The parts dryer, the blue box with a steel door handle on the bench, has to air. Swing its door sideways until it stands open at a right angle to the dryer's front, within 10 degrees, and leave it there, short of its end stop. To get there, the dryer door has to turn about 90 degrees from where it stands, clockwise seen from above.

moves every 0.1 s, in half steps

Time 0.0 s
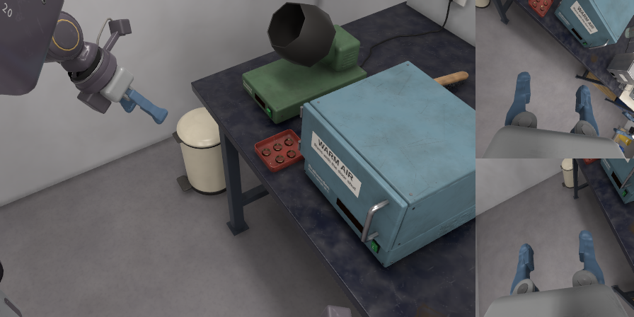C548 R507639294467569564592508538072e497586204 L456621385547587515572472436072e379588384

hold
B500496494
B499488480
B498480466
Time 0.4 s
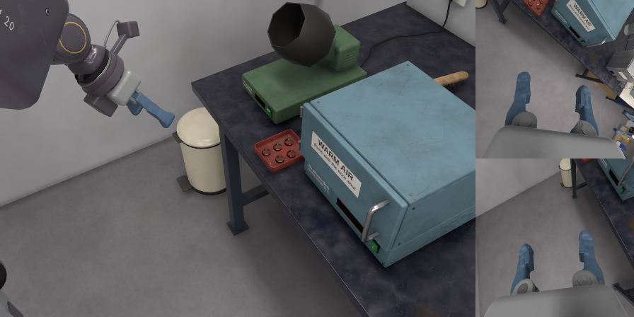C548 R508639291469569565593508536072e496586201 L459621383547587514570472435072e382588383

B497477461
B498481469
hold
hold
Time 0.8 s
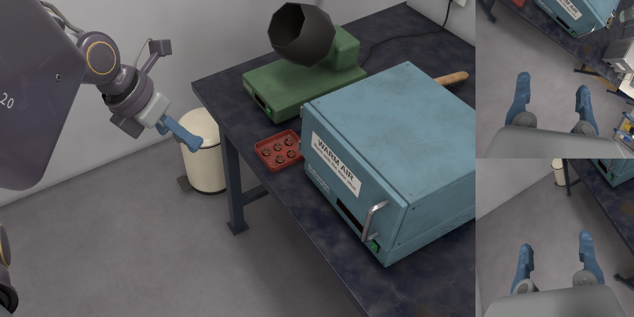C548 R513639275475569567596508528072e492586187 L472621370548587510565472429072e394588378

hold
hold
hold
hold
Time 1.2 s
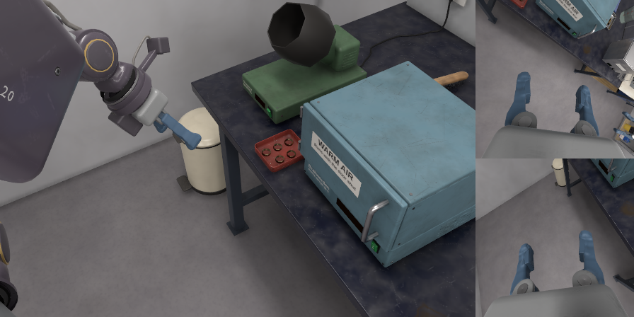C548 R512639276474569567596508528072e492586187 L471621371548587510565472429072e394588378

L516512498502502499500
L535526496506504498495
L567548492510508497500
L593566486516512495491
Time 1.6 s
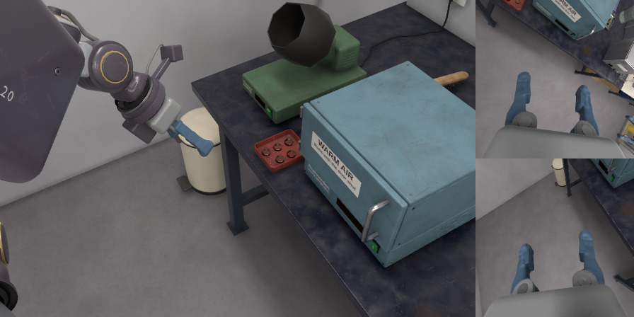C548 R512639276474569567596508528072e492586187 L477625371549586512563474427069e396587378

L611582483518514494500
L619588481520516493494
L622590482520516493500
L625592482521516494496
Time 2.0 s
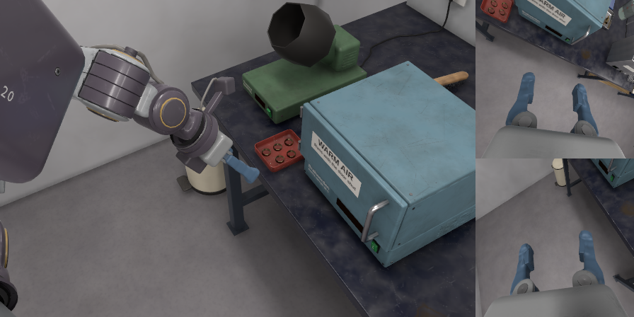C548 R512639276474569567596508528072e492586187 L495639368552584517556481420059e411584377

L625592482522516493500
L627592481522514493497
L625592479522516493500
L624592480522514493496
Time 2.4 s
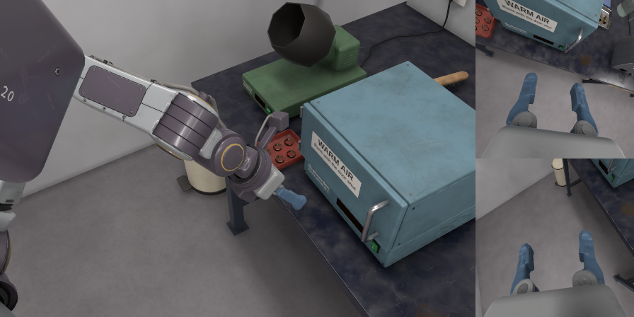C548 R512639276474569567596508528072e492586187 L515653366555580522550490414052e431586372

L624592480522516493500
L621588480522514493500
L601572483518512494500
L573554487514508495500
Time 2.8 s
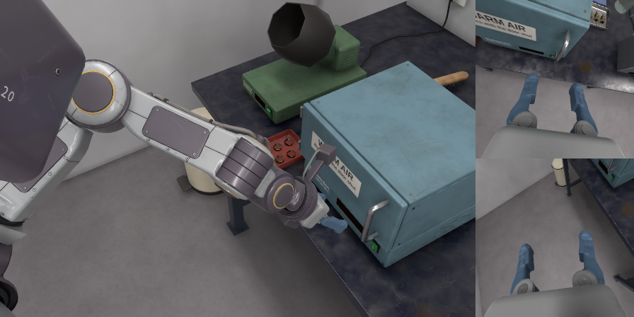C548 R512639276474569567596508528072e492586187 L532666363559576526543498410049e449594363

L542532493
L522516496
L509506498502502499500
hold
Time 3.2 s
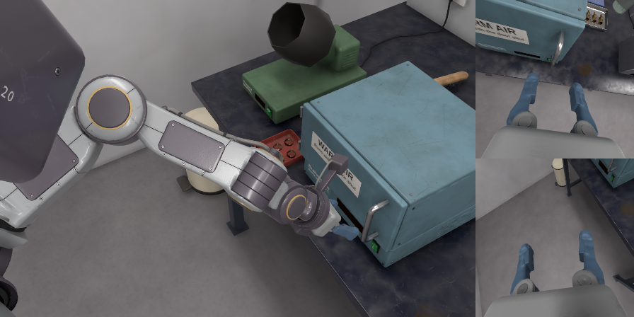C548 R512639276474569567596508528072e492586187 L536669362560575527542500409049e454598360

hold
L500500500
L503502500500500500492
L512514506
L527532512502500499486
L546558520
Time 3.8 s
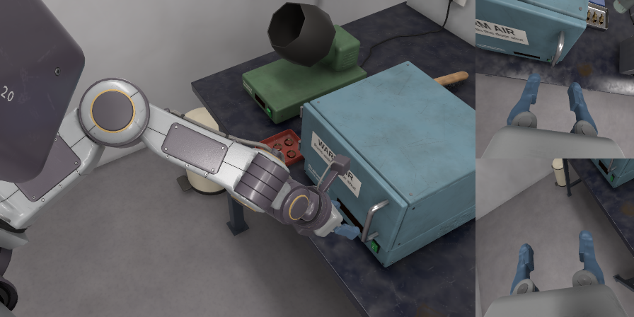C548 R512639276474569567596508528072e492586187 L538671363560575527542500409041e455599360

L562576528502500499491
L567584532
L563580530
L551564524
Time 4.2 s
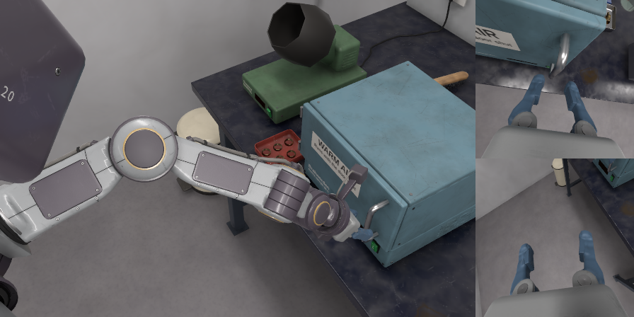C548 R512639276474569567596508528072e492586187 L547682367560575528542500409032e462612354

L535546516502502499500
L520526510
L511512504
hold
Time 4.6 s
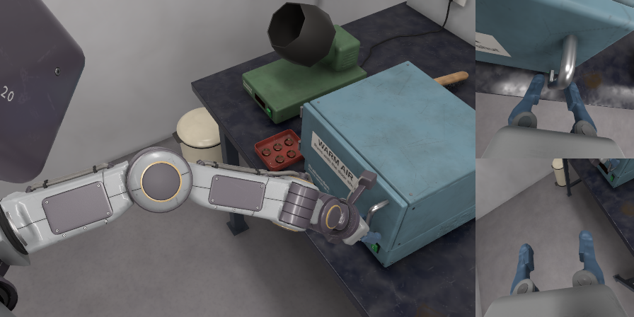C548 R512639276474569567596508528072e492586187 L552688369560575528541500409032e465620350

L503500500500500500468
hold
L500500500
hold
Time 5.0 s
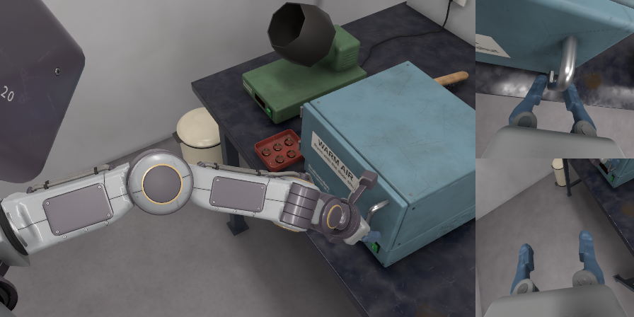C548 R512639276474569567596508528072e492586187 L552688369560575527541500409021e465621349

hold
hold
hold
hold
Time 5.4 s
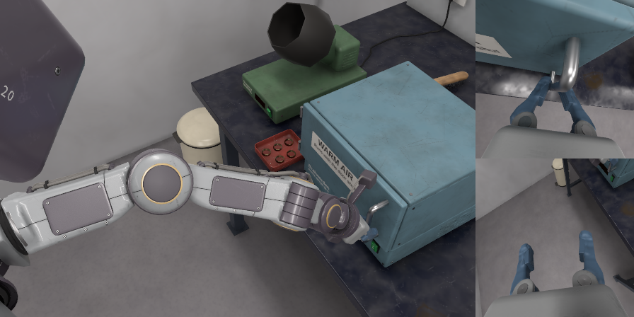C548 R512639276474569567596508528072e492586187 L552688370560575528542500409011e465621349

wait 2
L495500496500502500500
L485500494500506500500
L470500490500512500500
L453500485500520500500
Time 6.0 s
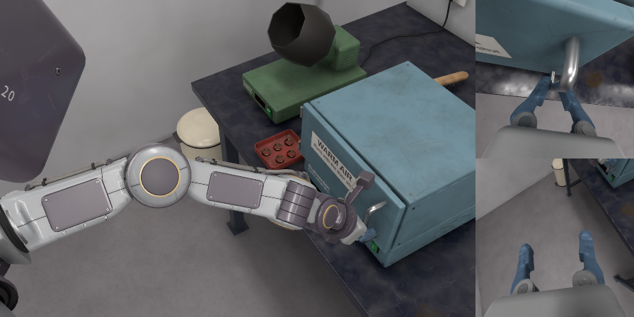C548 R512639276474569567596508528072e492586187 L550688369561575527539501408011e464619352

L431500480500528500500
L413500479498536501500
L394500481498542501500
L383500486500546503500
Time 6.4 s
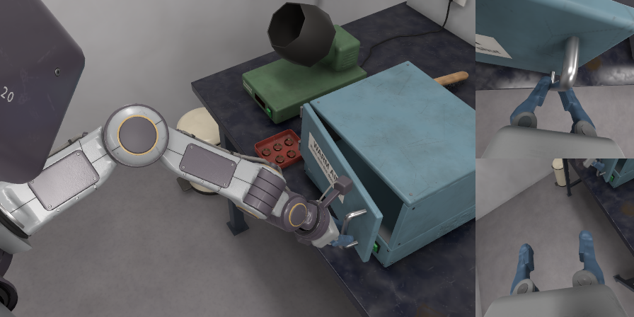C548 R512639276474569567596508528072e492586187 L538688366565574516523501403011e455611364

L375500492500548503500
L373500502500550503500
L372500510500550503500
L373500519501550502500
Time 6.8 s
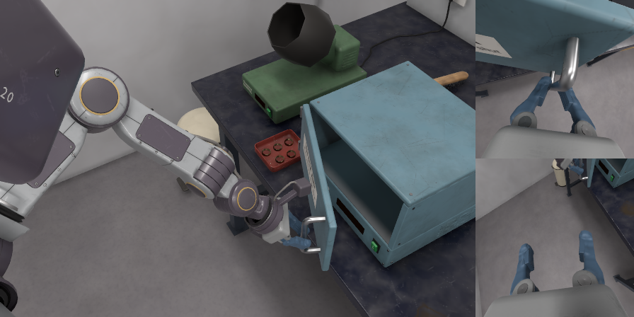C548 R512639276474569567596508528072e492586187 L519688365566575497496500400011e439605377

L375500528500550500500
L378500536500550500500
L382500543500552500500
L383500552500552500500
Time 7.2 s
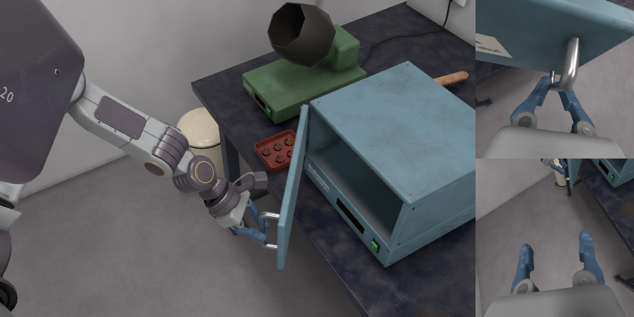C548 R512639276474569567596508528072e492586187 L499688370563575479469500405011e421604384

L390500560500552500500
L393500567500550500500
L397500576503550500500
L402500583503550500500
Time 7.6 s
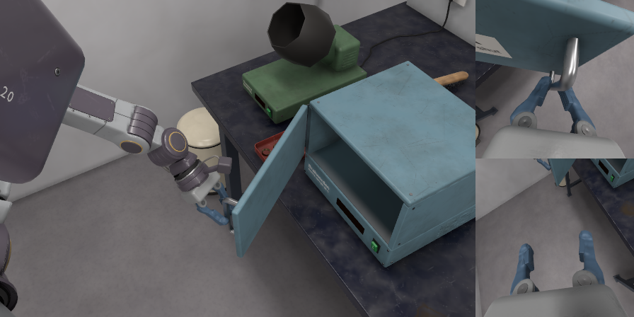C548 R512639276474569567596508528072e492586187 L482688379555575462444499417011e408605386

L407500589503550500500
L413500597503550500500
L420502602503552500500
L428502606503550500500
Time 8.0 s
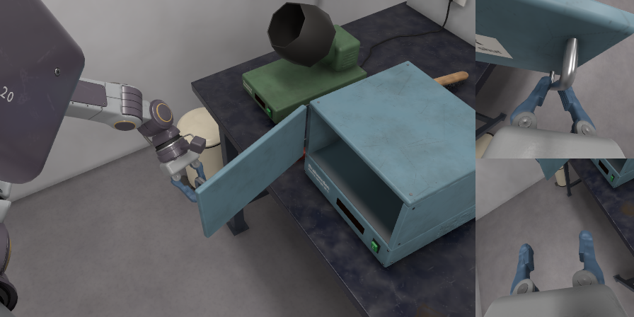C548 R512639276474569567596508528072e492586187 L468688393543574449423500436011e408606387

L442502598503546500500
L455502585503538500500
L469502564503528500500
L480504546503518500500
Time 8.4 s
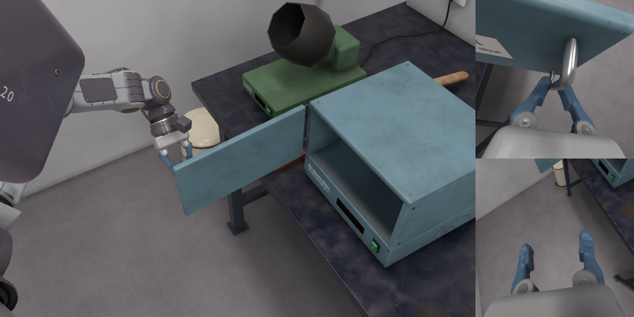C548 R512639276474569567596508528072e492586187 L460687407531574440411500454011e414614387

L488504527503510500500
hold
hold
hold
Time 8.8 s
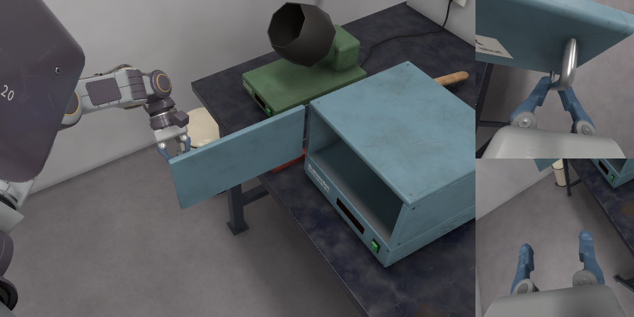C548 R512639276474569567596508528072e492586187 L459687410528575440409501459011e416618387

hold
L500500500500500500500
hold
hold
hold
L500500500500500500519
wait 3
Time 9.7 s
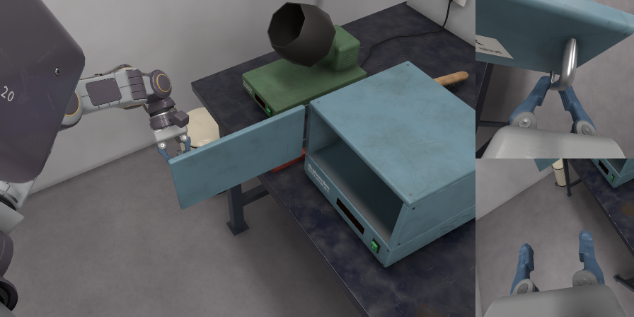C548 R512639276474569567596508528072e492586187 L459687410528575440409501459017e416618387

hold
hold
L500500500500500500514
L496494505501500502500
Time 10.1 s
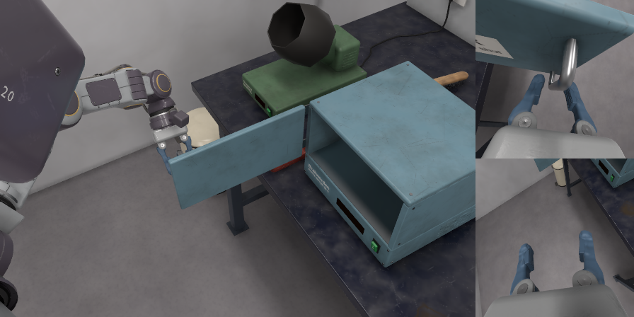C548 R512639276474569567596508528072e492586187 L459687410528575440409501459034e416618387

L491484515501500502521
L476460531
L460436546500500500516
L438420550
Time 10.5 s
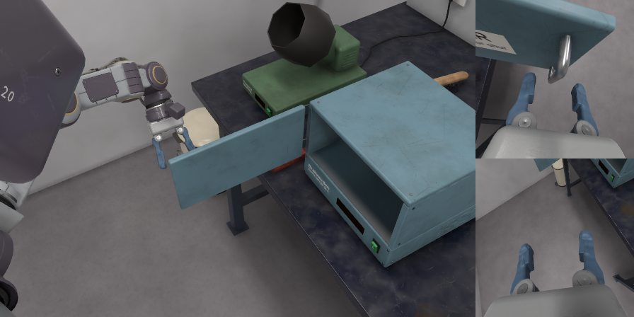C548 R512639276474569567596508528072e492586187 L456683414528575440409501458060e415617387

L421416545500500500512
L423430531
L433446518
L455468510
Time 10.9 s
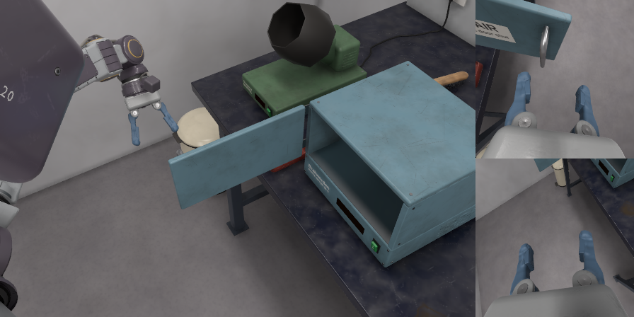C548 R512639276474569567596508528072e492586187 L445671420528575441409501458072e409612388

hold
hold
L496498498
hold
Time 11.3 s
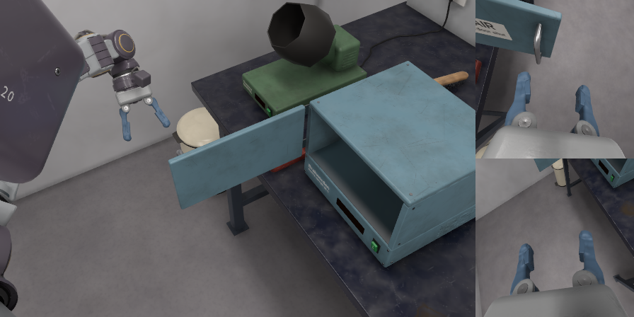C548 R512639276474569567596508528072e492586187 L442669421528575440409501458072e408611388

hold
hold
hold
hold
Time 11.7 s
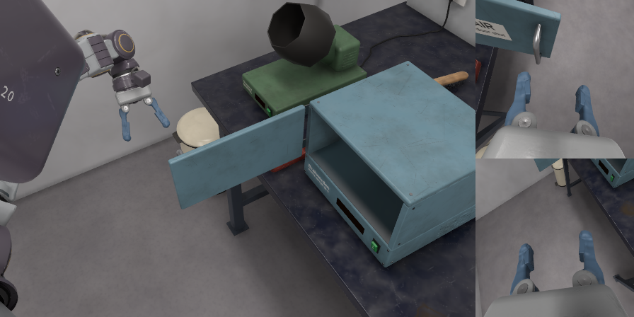C548 R512639276474569567596508528072e492586187 L442669421528575440409501458072e408611388

hold
hold
hold
hold
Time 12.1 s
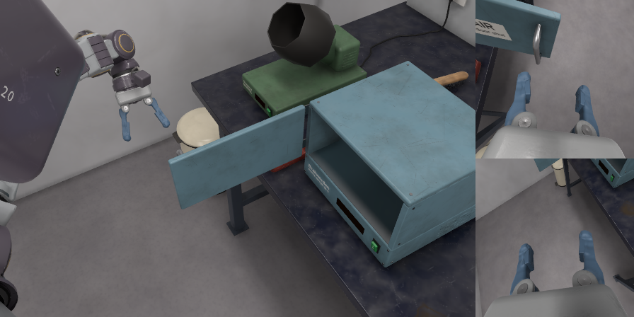C548 R512639276474569567596508528072e492586187 L442669421528575440409501458072e408611388

done
